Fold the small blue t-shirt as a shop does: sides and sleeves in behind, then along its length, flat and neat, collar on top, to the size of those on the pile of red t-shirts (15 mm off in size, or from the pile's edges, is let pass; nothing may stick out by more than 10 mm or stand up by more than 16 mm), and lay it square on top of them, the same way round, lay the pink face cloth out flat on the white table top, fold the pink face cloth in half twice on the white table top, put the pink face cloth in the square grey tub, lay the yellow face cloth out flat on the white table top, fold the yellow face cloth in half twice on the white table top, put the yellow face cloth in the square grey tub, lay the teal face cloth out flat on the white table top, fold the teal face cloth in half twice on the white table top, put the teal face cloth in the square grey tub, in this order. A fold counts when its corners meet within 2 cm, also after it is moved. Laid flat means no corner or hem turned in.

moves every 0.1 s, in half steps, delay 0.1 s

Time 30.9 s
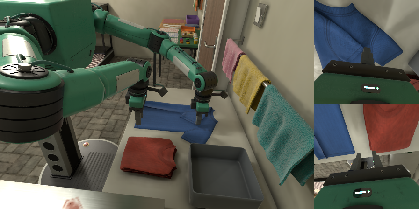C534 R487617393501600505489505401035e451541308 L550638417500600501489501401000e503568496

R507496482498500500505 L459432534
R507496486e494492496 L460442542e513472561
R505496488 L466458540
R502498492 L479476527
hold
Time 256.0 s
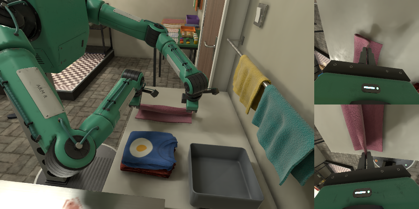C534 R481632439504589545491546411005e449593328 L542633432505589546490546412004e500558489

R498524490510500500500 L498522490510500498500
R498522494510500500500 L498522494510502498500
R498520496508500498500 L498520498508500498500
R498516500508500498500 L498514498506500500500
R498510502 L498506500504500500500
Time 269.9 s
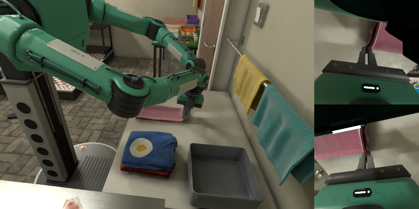C534 R537636426487599501599513490005e481567356 L541637451492600501401492511008e498559528

R470466503497500486500 L468468503499500488500e497480530
R464468502497500486500 L462468504497500486500
R458470504499500486500 L458470504497500486500
R454472504499500484500 L452472504499500486500
R450476504497500484500 L448476504499500486500
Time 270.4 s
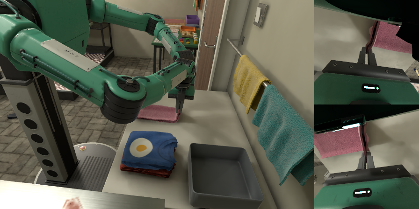C534 R528628426500600500599499490005e480564347 L533629452505600499401505511008e497554537

R446478504497500484500e493492476 L444480505499500486500
R442484507499500484500e493494478 L442486505499500486500
R440488507499500484500 L440488505499500484500
R440494505497500484500 L438494505497500484500
R440498505497500482500 L438498507497500484500
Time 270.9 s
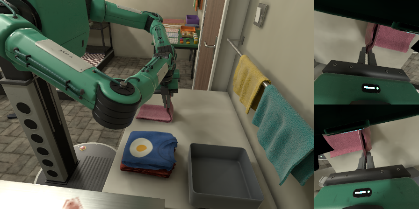C534 R514623428516599498598484490005e477563341 L518624453519598498402519510008e494553545

R442504507499500482500 L440504505499500486500
R444508507499500484500 L444508505499500486500e494510504
R448510504497500484500 L448514504499500484500
R452514504497500484500 L452516504499500484500
R456518504497500484500 L454518504499500486500
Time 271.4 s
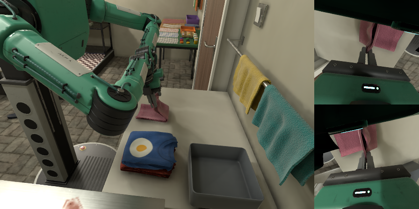C534 R500624429531595497595469490004e475567339 L504625455533594496406533510008e492557548

R462520504499500484500 L460520504499500486500
R466522504499500486500 L466522504499500486500
R472524501499500486500 L472524501499500488500
R478524501497500486500 L478522501499500488500
R482524501497498486500 L482524501499500488500
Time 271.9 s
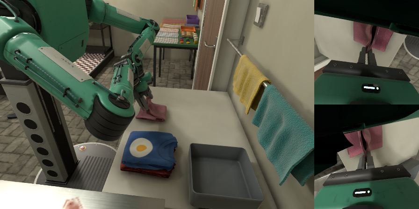C534 R491630430543590495590457490004e473573341 L494631456544590495411544509008e490564547

R486520501499500488500 L486522501500500490500
R490520500500500490500 L490520500500500490500
R492518500500500490500 L494518500500500490500
R496514500500500492500 L494516500500502492500
R498508500500500494500 L496508500
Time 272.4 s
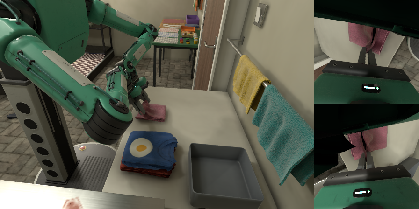C534 R488636431552585494585448491004e471578343 L491637456553585495416553509007e488570545

R498502500
hold
hold
R496498500500500500510 L496498500500500500506
R492496500500500500524 L494496500500500500521
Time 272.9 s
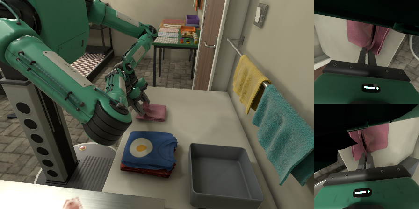C534 R488637431554584494583446491004e470579343 L491638456554584494417554509007e487571545

R490494500 L490494500
R490494500 L488492501
R488494501500500506500 L488494501500498506500
R488496501501500512500e504492498 L488496501500498510500
R488498501501500514500e504490496 L488498501501500514500
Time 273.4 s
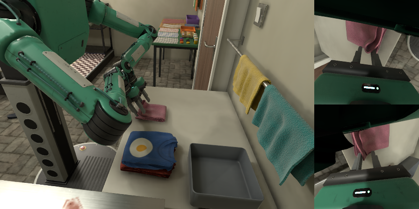C534 R485636431552585495585448491028e470579343 L489637456552586495415552509028e487571546

R490498500501500514500 L488498501501500514500
R492498500
hold
hold
hold
R496502500502500506500 L496502500500500506500
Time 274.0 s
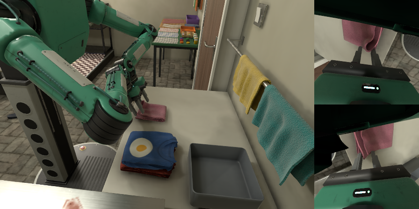C534 R484636431545589495589455491028e471578343 L487637456545589495411546509028e487570546

R494504500503500514500 L494504500503500514500e506490500
R492504498501500518500 L492502500503500518500
R490504498501500518500 L490502498501500520500
R486504501503500520500 L486502501501500522500
R482504501503500522500 L482502501503500522500
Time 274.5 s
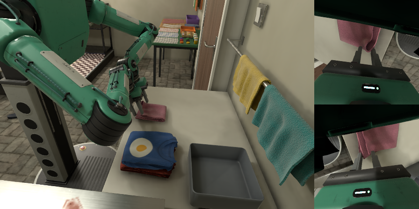C534 R483637431536593496593464491028e470578342 L486638456536593496407537509028e488568547

R480504501503500522500 L480502501503500522500
R478504503503500522500 L476504501503500522500
R472502503503500524500 L470504503501500522500
R468500503501500522500 L466502504501500522500
R468500501501500520500 L466500504501500520500
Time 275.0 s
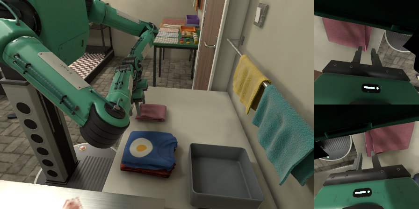C534 R477639432515599499598485490028e469578340 L480639457515599498402515510028e488567548

R474494503501500516500 L472494503503500516500e504492500
R482478501 L480480501
R486462501 L486462501
R490450500 L490450500
R494448500 L494448500
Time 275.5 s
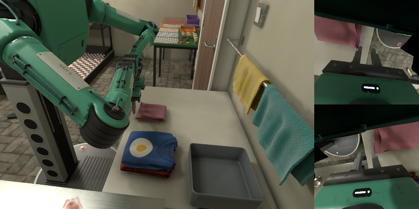C534 R471635432503600499599497490028e469578340 L474635458504600500401504510028e488566548

R496466500 L496466500500500502500
hold
hold
R500498500 L498498498
hold
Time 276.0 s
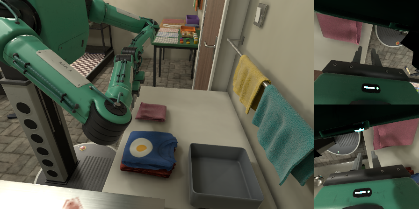C534 R471628432504600499599496490028e471576340 L474628458503600500401503510028e489562548

R498498500 L498498500
R504500500502500502500 L506498500498500500500
R514500499502500504500e504490496 L520498497494500500500
R526498499500500504500 L536498492490500500500
R532498501500500506500 L544500490488500503500
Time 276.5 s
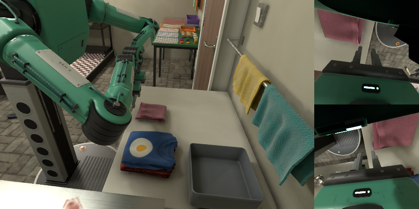C534 R472628432502600500599498490028e471575340 L476628458503600498401503510028e489562550

R534502500500500506500 L548500490486500503500
R534502500500500508500 L548498490484502503500
R534502500500500508500 L546498488484502503500
R530504499502500508500 L546500488482500503500
R524508497502500508507 L537502486482500505500
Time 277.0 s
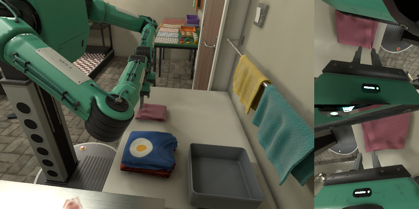C534 R482628433495600500599504490028e473573341 L488628455500599485401502511028e487561555

R520514497 L529504487484500503500e494500508
R514522499500500502500 L521516485490500502500
R508532498 L517532485
R504534498 L509544488498500500500
R500532498 L504542494
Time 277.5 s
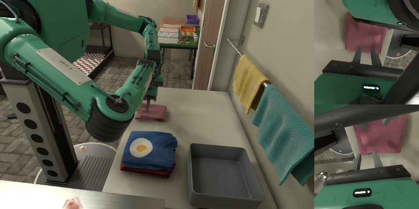C534 R487634432491600501599509490035e472574341 L496632451497597475401499511028e485562556

R498526500 L498536498
R498520500 L498528500
R498514500 L498520500
hold
hold
